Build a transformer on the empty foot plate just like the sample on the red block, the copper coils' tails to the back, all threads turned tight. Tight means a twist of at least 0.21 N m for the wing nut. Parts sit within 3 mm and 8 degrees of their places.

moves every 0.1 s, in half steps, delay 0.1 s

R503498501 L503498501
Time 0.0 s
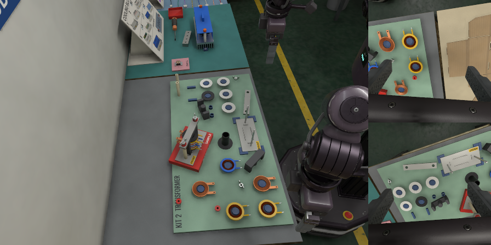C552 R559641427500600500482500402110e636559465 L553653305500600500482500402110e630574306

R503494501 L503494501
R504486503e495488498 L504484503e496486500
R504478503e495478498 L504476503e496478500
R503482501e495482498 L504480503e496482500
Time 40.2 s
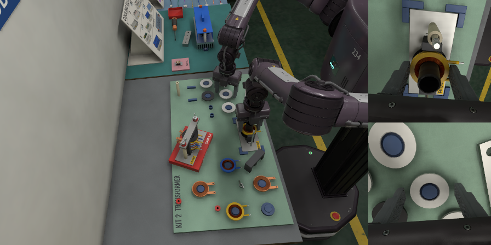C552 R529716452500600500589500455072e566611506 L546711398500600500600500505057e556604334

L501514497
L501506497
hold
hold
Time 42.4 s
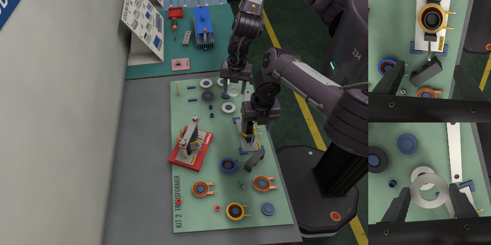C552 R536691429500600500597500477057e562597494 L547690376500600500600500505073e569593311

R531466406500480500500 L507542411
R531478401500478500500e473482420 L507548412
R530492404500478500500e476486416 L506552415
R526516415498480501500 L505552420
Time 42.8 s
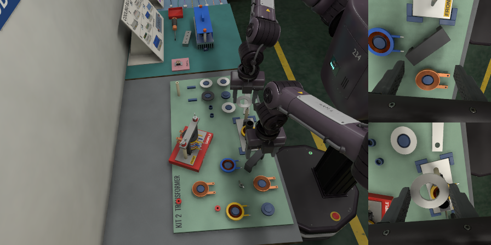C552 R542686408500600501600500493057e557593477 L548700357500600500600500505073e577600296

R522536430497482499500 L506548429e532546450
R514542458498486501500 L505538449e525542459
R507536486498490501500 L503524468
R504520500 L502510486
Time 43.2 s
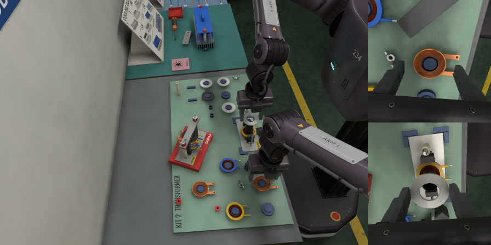C552 R545694397500600500600500504057e553597466 L549709344500600500600500505073e583607288

hold
hold
L503498501
hold
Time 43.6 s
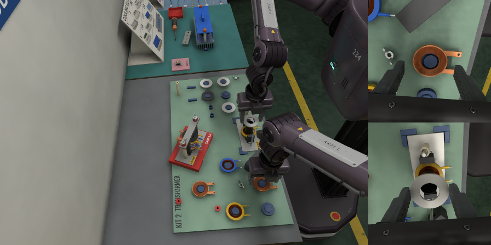C552 R546695398500600500600500505057e553598466 L549710344500600500600500505073e583608287

hold
R500500504 L500498504
L501498506
hold
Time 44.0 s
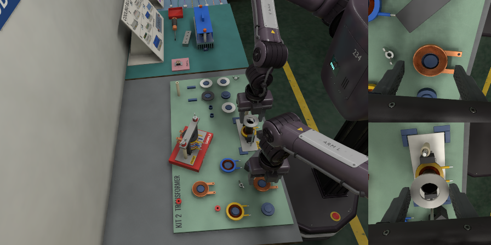C552 R545695398500600500600500505057e553598467 L549709344500600500600500505073e583608288

hold
R504498503
hold
R501504502 L504506503
R501512502 L504520503500502500500
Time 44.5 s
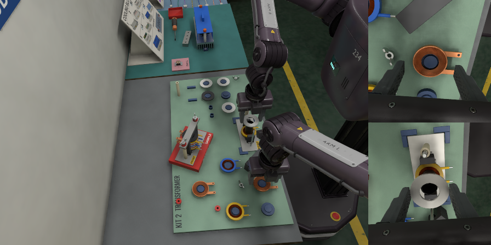C552 R545695398500600500600500505057e553598467 L549710344500600500600500505073e583608288

R501520502 L501528502e489524501
R501524502 L501524502e491528500
R503532501 L503516501e494520501
R504542503
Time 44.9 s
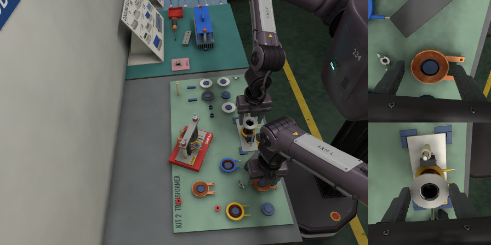C552 R545700398500600500600500505057e551601466 L549715345501600500600499504073e581613288

R504544503
R501534502
R501524502
R503516501
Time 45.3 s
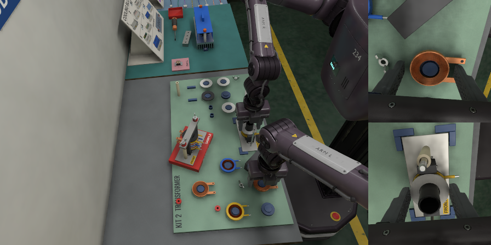C552 R545709398500600500600500505057e550606464 L549716345500600500600500504073e581613287

R504510503
hold
hold
R501500502500500500513 L501500502500500500475
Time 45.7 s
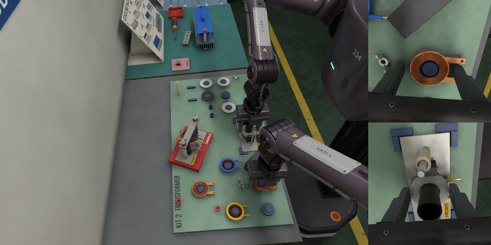C552 R545711398500600500600500505057e549607464 L549716345500600500600500504073e582613287

hold
hold
hold
hold
hold
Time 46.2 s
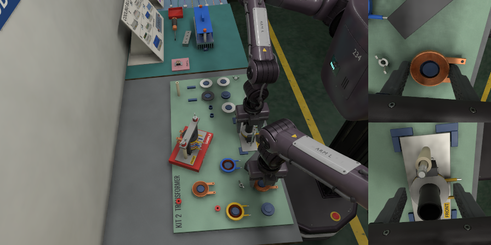C552 R545711398500600500600500505070e549607464 L549716345500600500600500504058e581613287

R503490501 L503492501
R504476503 L503482501
R502454504e511468504 L502470504
R501432502 L504458503
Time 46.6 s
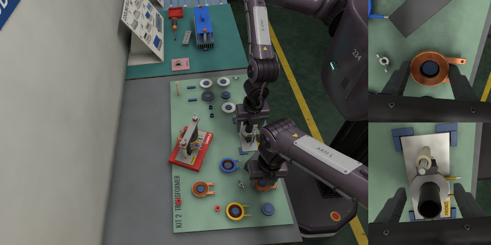C552 R545707398500600500600500505070e550603465 L549714344500600500600500504057e583612287

R496420511500500500503 L503454501
R491418528 L503464501
R480434551 L502478504500484500500
R471460574 L500490504500460500500
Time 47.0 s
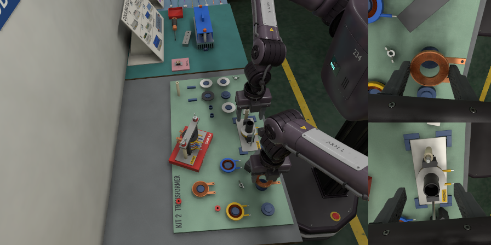C552 R543690402500600500600500505071e555595473 L549705344500600500600500506057e585609286

R467490584 L501498502500434500500
R465514585e518504558 L501498502498416501500e496504502
R467536580 L503498501498408501500
R471552571 L503498501500404500500
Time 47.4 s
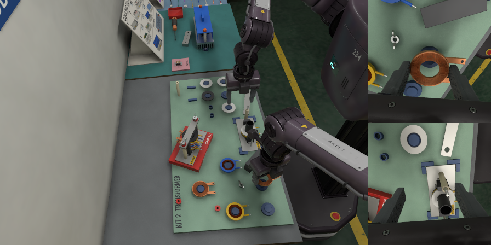C552 R535690420500600500600500505073e559596487 L549705345500600500583500556057e585610286

R476564558 L503500501500404500500e496504502
R483572543 L500498500500404500500
R490566527 L503498501500404500500
R497548512 L503498501500404500500
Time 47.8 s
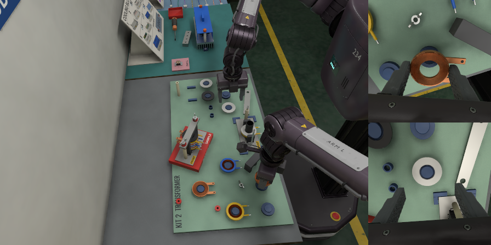C552 R530705431501600500600499505073e558604492 L549705345500600500523500597057e585612285

R502528504 L502498499500402500500e496508502
R503510501 L502498499500402500500e497490504
L503498501500410500500e496484506
L504498503500426500500
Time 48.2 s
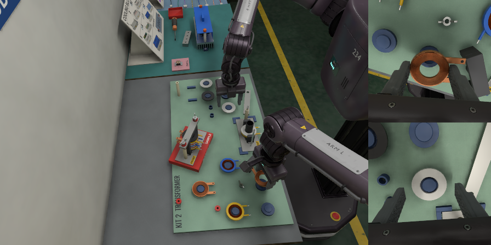C552 R530710432500600500600500505073e557606492 L549705345500600500451500587057e585611285

L503490505500446500500
L501476513500468500500e494484510
L499458531500476500500e483458526
L499446558500472500500e468450544
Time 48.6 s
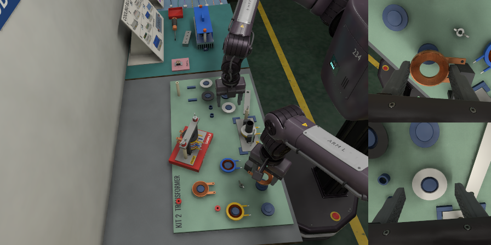C552 R530710432500600500600500505073e557606492 L549702347500600500423500564057e584607287

L498444580500468500500e456444562
L497448592500466500500e452450571
L495454597500464500500e454452581
Re499496494 L497462601500462500500e458454588
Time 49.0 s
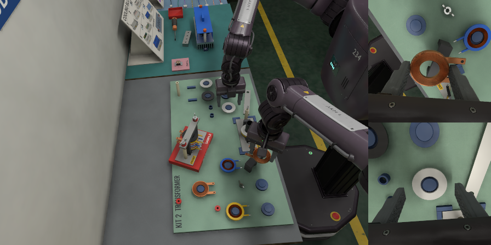C552 R530710432500600500600500505073e557606492 L548690364500600500410500543057e574596302

L496472604500462500500e456470589
L496482604500464500500e455490588
L495504597502464499500e456508585
L496528586503466501500
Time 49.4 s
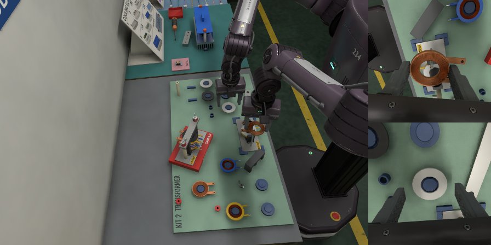C552 R530710432500600500600500505073e557605491 L546685387500600499401501516057e564592322

L498542561501472502500
L501542530501480502500
L502530508501488502500
hold
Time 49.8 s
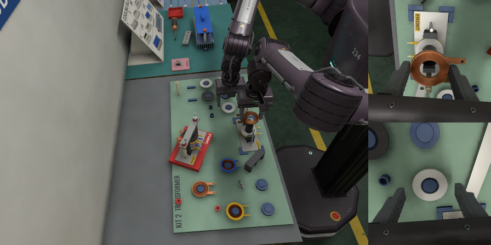C552 R530710433500600500600500505073e558605491 L546694399500600500400500497057e559598331

L503502496500498500500
hold
hold
hold
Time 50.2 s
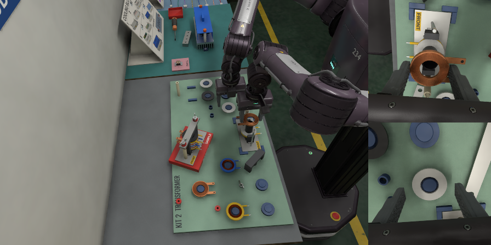C552 R530710432500600500600500505073e558605491 L546695399500600500400500495057e558598331

L501498497
R503498496 L500498496
hold
hold
L504498498
